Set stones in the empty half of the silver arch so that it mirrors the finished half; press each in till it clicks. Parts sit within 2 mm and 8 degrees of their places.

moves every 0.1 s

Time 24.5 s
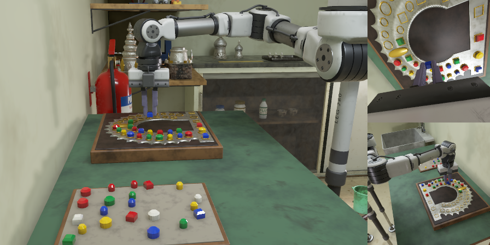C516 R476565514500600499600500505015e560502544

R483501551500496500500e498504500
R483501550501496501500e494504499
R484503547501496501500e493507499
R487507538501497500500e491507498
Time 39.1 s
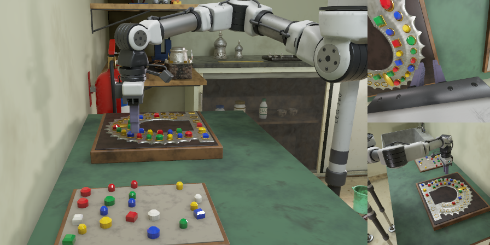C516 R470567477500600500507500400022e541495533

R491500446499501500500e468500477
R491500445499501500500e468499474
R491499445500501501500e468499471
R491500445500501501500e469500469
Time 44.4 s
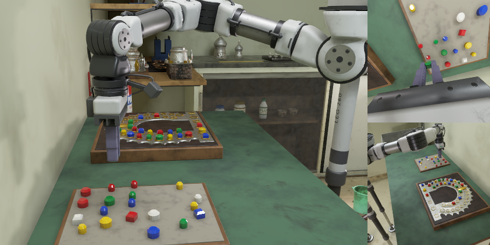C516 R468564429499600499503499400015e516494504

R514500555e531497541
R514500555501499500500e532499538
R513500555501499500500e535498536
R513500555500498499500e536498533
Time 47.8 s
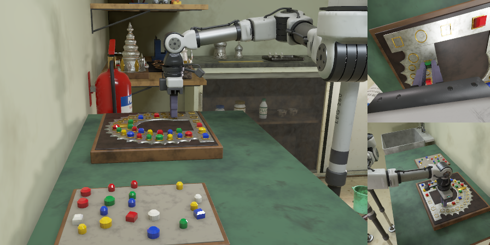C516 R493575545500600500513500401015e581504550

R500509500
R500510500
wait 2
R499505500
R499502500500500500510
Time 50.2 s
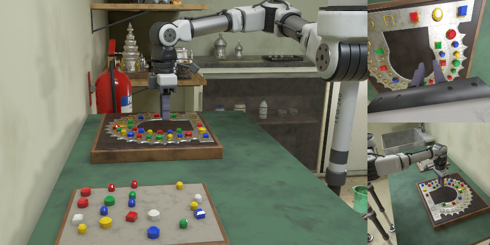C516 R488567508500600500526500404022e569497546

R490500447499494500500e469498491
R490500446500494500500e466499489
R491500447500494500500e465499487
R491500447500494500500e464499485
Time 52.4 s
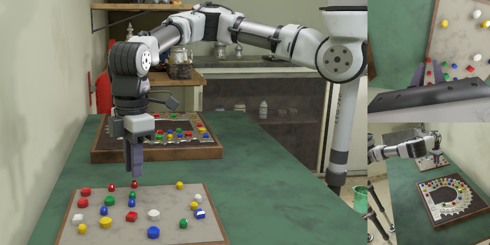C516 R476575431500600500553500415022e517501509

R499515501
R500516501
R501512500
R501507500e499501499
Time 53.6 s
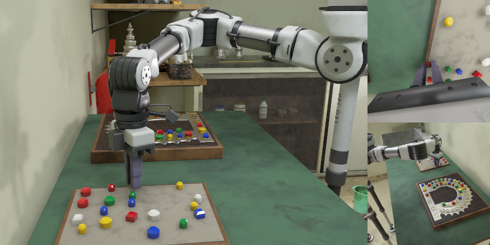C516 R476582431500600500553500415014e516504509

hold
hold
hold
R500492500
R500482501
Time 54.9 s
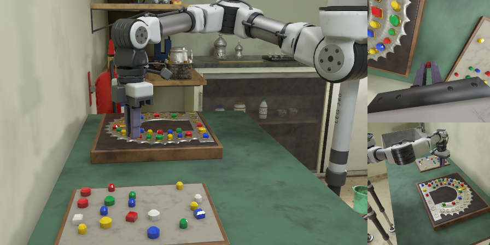C516 R472564464500600500563500422013e533497527

R495500555500495500500e525505520
R494501555500495500500e525502518
R494501556501495500500e523504516
R494500555501495500500e521505514
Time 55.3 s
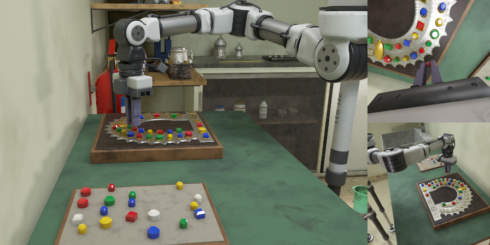C516 R469565487500600500568500427013e543499535

R495500555500495500500e519505512
R495500555500494500500e516506510
R494501555500494500500e514505508
R494501555501495500500e511504506
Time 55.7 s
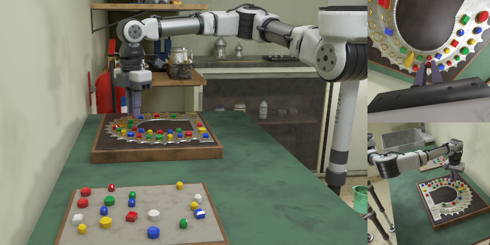C516 R466565511500600499574500433013e550502540

R495501555501495500500e506504504
R495502552501495500500e504506503
R496507543500497500500e501507502
R497510531500498500500e499507501
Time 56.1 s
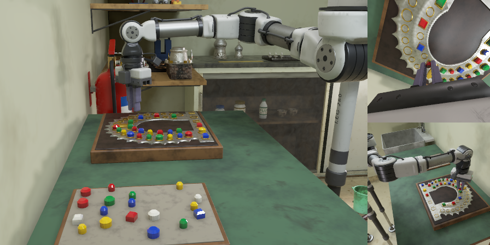C516 R463567531500600499578499437013e552504541

R498511516e499507501
R499509504
R500505499
R500502499
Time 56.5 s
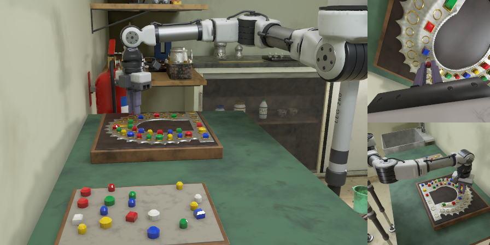C516 R463570533500600500578500438013e552506542

hold
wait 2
R500504500
R500509500
R500511500
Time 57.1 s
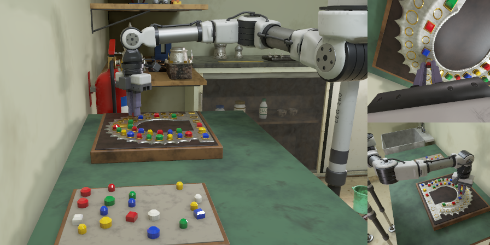C516 R463571533500600500578500438013e552508542

R500510499
R500508499
R500506500
R500506500
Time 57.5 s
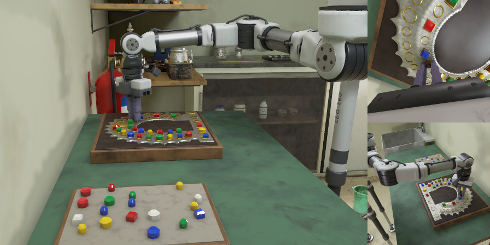C516 R463575533500600500578500438013e551509542

R500509500
R500510500
R500511500
hold
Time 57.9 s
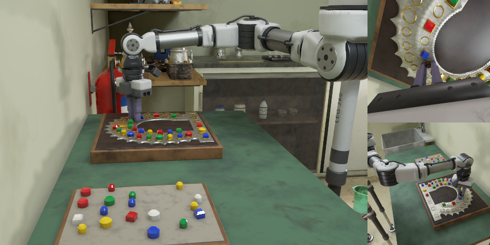C516 R463575533499600500578500438013e551510542

hold
R500506500
R500502500500500500510
R500501500500500500509
hold
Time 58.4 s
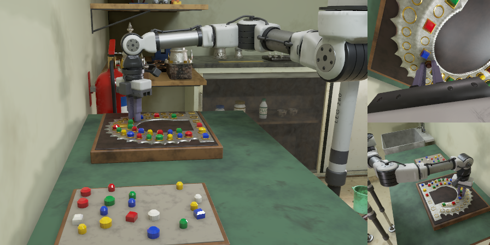C516 R463575533500600500578500438022e552510542

hold
hold
hold
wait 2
R500492500
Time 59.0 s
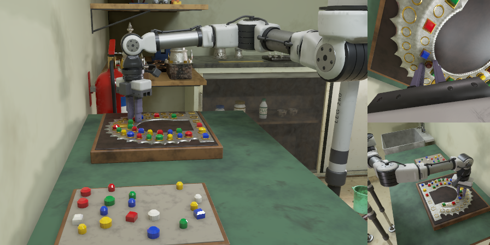C516 R463575533500600500578500438022e552510542

R501483497e500488499
R506480483e504485500
R511483467e507487501
R514490455500501500500e506490501
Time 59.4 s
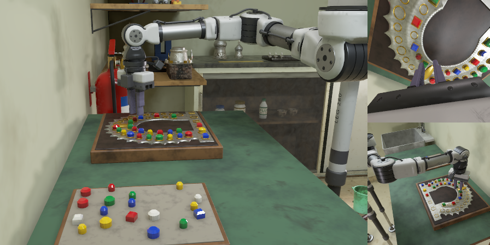C516 R466567524499600500578501438022e553505542

R516496449e504491500
R518499447500502500500e501493499
R518500446e498494498
R518500446499501500500e495495497
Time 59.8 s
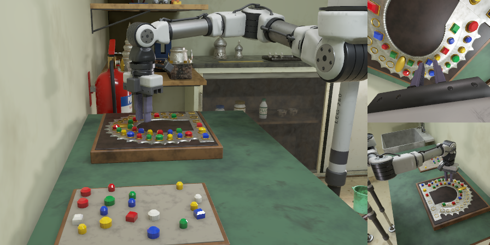C516 R474567501499600501577501436022e554501542

R517500446499501499500e490496495
R517499446e488495494
R517499446499501500500e486493492
R518500447499502500500e483494490
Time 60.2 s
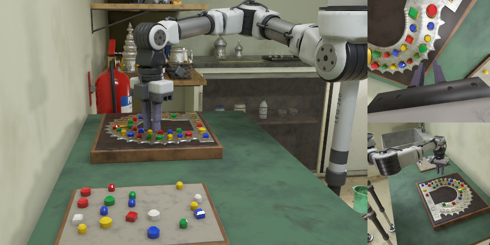C516 R483567479500600500576500435022e549499539

R518500446e479496488
R517500446500501500500e476495485
R517500447500501500500e474494482
R518500447e472497480
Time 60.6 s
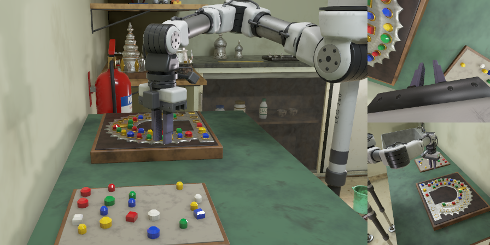C516 R491567456500600500574501433022e539496532

R518500446499501500500e470497476
R517502446499502500500e468497472
R516505450e469498471
R513512462
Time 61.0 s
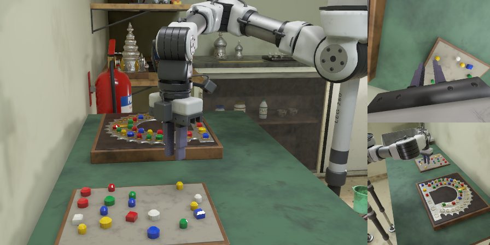C516 R499568434500600500573500432022e527495520

R509518475
R504517488
R501512497
hold
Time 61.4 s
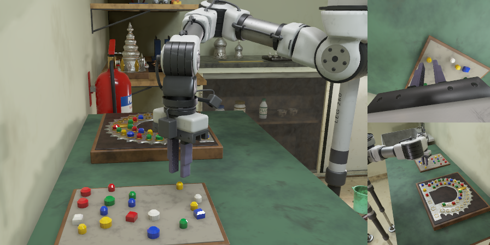C516 R500575430500600500573500432022e521498515

hold
hold
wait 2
R500508499
R500515499
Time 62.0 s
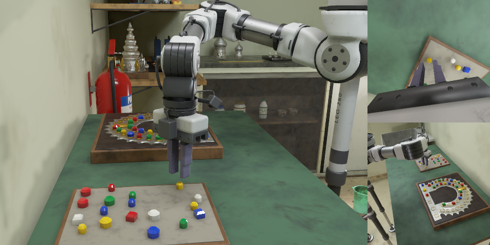C516 R500576430500600500573500432022e521499515

R500516499e497505498
R500512500
R500507500
R500504500
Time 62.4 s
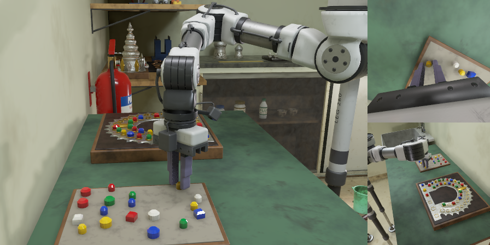C516 R500581430500600500573500432022e520501514

hold
hold
R500500500500501500478
hold
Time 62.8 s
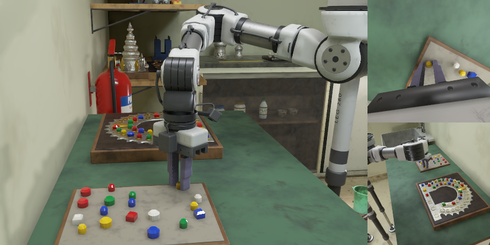C516 R500582430500600500573500431022e520502514

R500500500500500500500
hold
hold
hold
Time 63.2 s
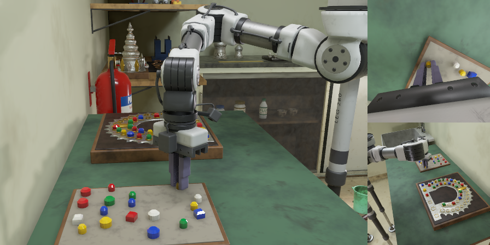C516 R500582430500600500573500431013e520502514

hold
hold
R500492500
R500481501
R499470507
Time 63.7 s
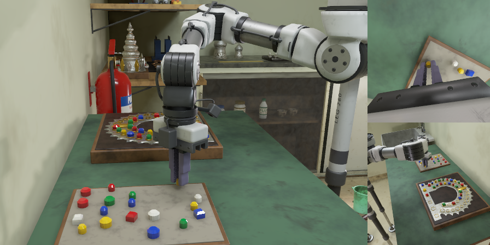C516 R500578430500600500573500431013e521500515

R496464516e517480512
R493469531500501500500
R490479545
R489490553500502499500
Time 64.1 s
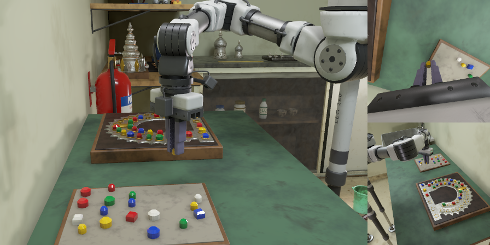C516 R497565442500600499572500431013e531494524

R488497555e536502529
R488500555501501500500e535501525
R488501555e533502521
R488501555501501500500e531505519
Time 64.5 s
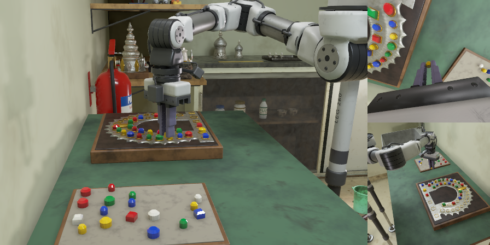C516 R492564465500600500571500430013e546496536

R488501555500502500500e529506516
R489500555e527505513
R489500555501501500500e524504511
R488500555501501500500e520505509
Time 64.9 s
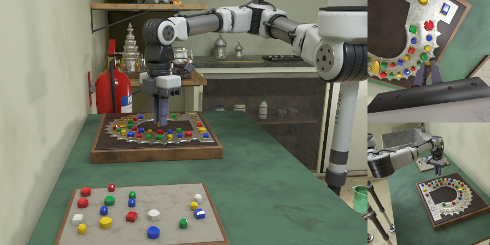C516 R486565489500600499570500428013e557498542

R488501555e517504507
R488501555500502500500e515505506
R488500555e510505504
R488500555501501500500e507505503
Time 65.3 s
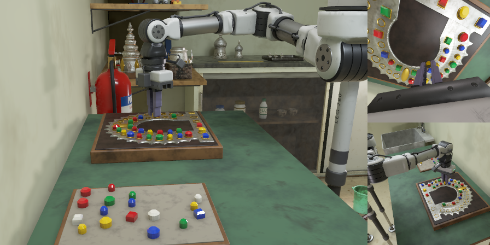C516 R480565512500600499568499427013e563501545

R488501555501501500500e503505502
R489501554e500505501
R489502552501501500500e496506500
R491506542501501500500e495508500
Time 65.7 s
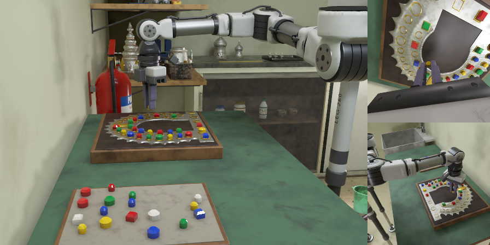C516 R475565535500600499567499426013e563503546

R493510531e495509500
R496512516e497507500
R498510505
hold
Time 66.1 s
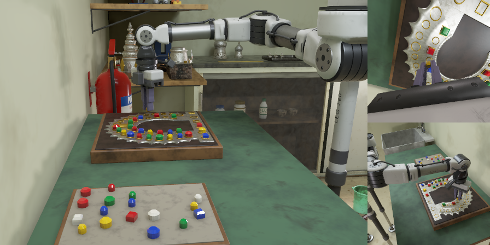C516 R472569544500600500567500426013e561506546

R500501499
hold
hold
hold
R500504500
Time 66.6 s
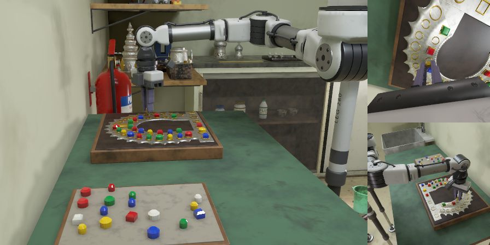C516 R472570544500600500567500426013e562506546

R500509499
R500511499
R500509499
R500508500
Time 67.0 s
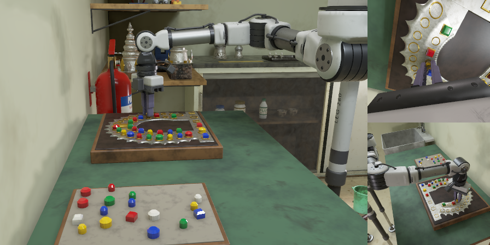C516 R472574543500600500567500426013e561509546

R500507500
R500507500
R500508500
R500510500
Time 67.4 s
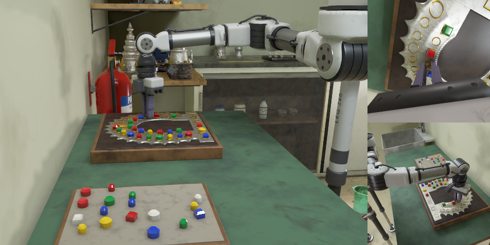C516 R472575543500600500567500426013e561510546

R500511500
R500510499
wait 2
R500506499
R500502499499500500510
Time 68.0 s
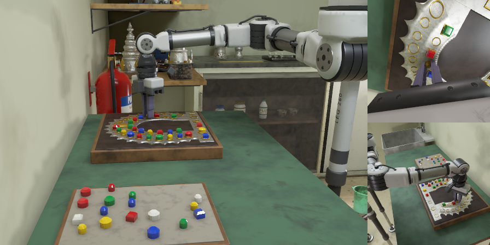C516 R472575543500600500567501426013e561510546

R500501499499500500509
hold
hold
hold
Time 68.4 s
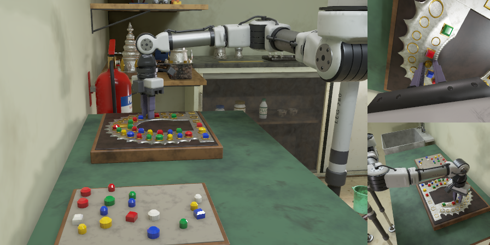C516 R472575543500600500567500426022e562510546

hold
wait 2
R500492500e500491499
R500484497
R500480483
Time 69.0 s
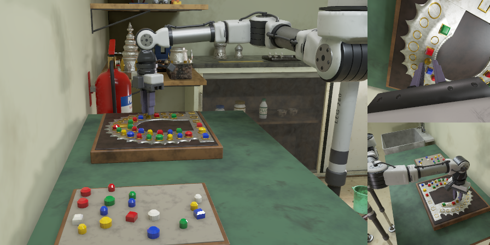C516 R472571542500600500567500426022e562507546

R501483467500499500500
R501489454500497500500e495489497
R501495447500497500500
R500499444500497500500
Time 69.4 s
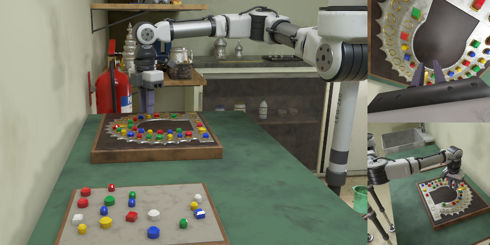C516 R473567522500600500569500428022e560503545

R500500444500497500500e485496494
R501500444500496500500e484494493
R501500444499496500500e482496492
R500500444499497500500e478498490
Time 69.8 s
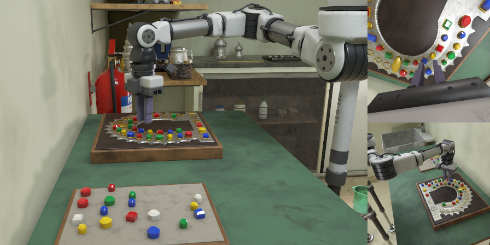C516 R474567498500600500573500432022e554502542

R500500444499497500500e475498488
R501499444500497500500e473499486
R501500444500497500500e472498484
R501500444499497500500e470499481
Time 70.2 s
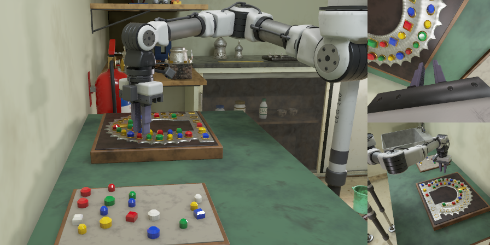C516 R475567474500600500576501435022e543501535

R501500444499496500500e469498478
R500500444500496500500e468497475
R500500444500497500500e467499472
R501500444500497500500e468501471
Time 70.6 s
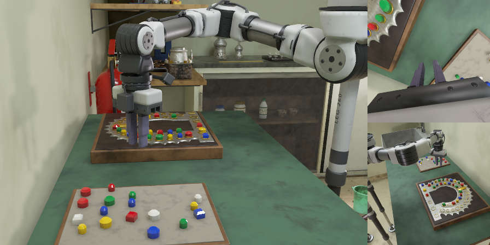C516 R476567450500600500579500439022e529500524

R501500445499497500500e469500468
R501500445499497500500e470500465
R500500444500497500500e471500462
R501503445500497500500e472502459
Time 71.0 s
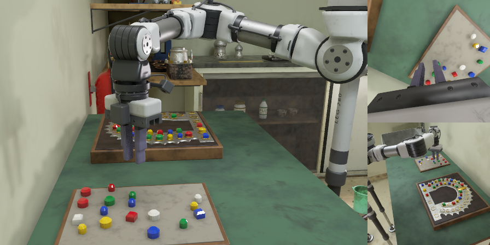C516 R477567426500600500582500443022e517500509

R501506448500497500500e476503461
R501513461499497500500
R500518475
R499516489
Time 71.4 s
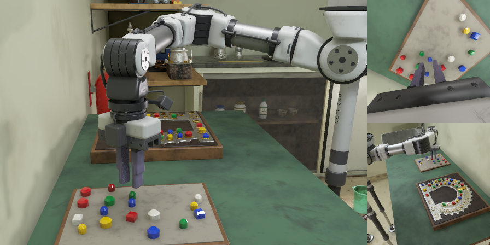C516 R478573411500600500584500445022e509503495

R500511497
R500506500
hold
R500500500
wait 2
